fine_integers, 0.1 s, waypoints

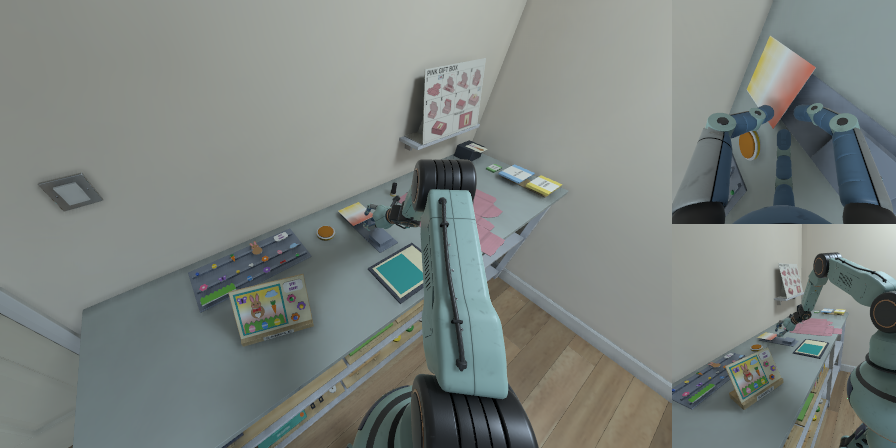R 608 -390 68, 76 0 -65, -65 0 -76, 28, tips 0 -22 147, 19 11 147, -19 11 147. Base. Camera 38 163 769, 60 -41 -68, -56 -83 0
60832,-39007,6790,-17113,17018,-7890,2770,0,-2199,14669,1905,1073,14656,-1889,1066,14656,0,0,0

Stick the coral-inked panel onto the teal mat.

60864,-39363,4863,-17000,17146,-7954,2751,0,-2211,14671,1927,1054,14680,-1927,1050,14683,-2,-23,0
